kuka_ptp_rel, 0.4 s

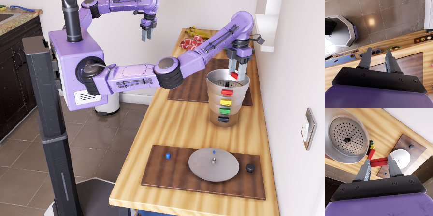R joints 105 45 99 56 30 145 -50, 600 -402 313, 2 0 -100, 5 -100 0, 47. L joints 118 57 70 89 -34 -129 16, 519 361 234, -8 16 -98, 87 50 1, 40. Torso joints 734. Base. Camera -160 -1351 871, 36 78 -52, 91 -41 0

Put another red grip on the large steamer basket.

R: PTP_REL {A1 -0.02, A2 -0.06, A3 -0.01, A4 -0.56, A5 0.11, A6 -0.20, A7 -0.32}
R: GRIP(37.3)
L: PTP_REL {A1 0.26, A2 -0.11, A3 -0.14, A4 0.29, A5 0.18, A6 -0.13, A7 0.43}
SET_base({forward 0.1, left 0.0, turn_left 11.79})
